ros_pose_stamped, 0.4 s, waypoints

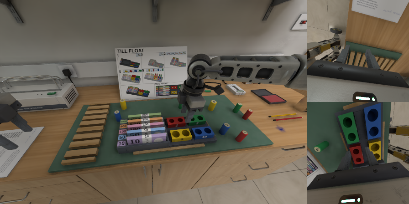R 420 -187 96, 0 0 -100, -100 1 0, 43. L 358 360 146, 0 0 -100, 100 -1 0, 48. Base. Camera 124 -11 436, 76 -10 -65, -13 -99 0
right_pose: {position: {x: 0.4195, y: -0.1872, z: 0.0962}, orientation: {x: -0.703, y: 0.711, z: -0.001, w: 0.000}}
right_gripper: {position: 0.0433}
left_pose: {position: {x: 0.3583, y: 0.3598, z: 0.1458}, orientation: {x: 0.710, y: 0.704, z: 0.000, w: 0.001}}
left_gripper: {position: 0.0483}
base: {forward: 0.0000, left: 0.0000, turn_left: 0.000}

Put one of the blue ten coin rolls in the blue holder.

right_pose: {position: {x: 0.3918, y: -0.2721, z: 0.1125}, orientation: {x: -0.699, y: 0.715, z: 0.002, w: 0.001}}
left_pose: {position: {x: 0.3583, y: 0.3604, z: 0.1459}, orientation: {x: 0.710, y: 0.705, z: 0.000, w: 0.003}}
base: {forward: -0.0006, left: 0.0000, turn_left: 0.000}
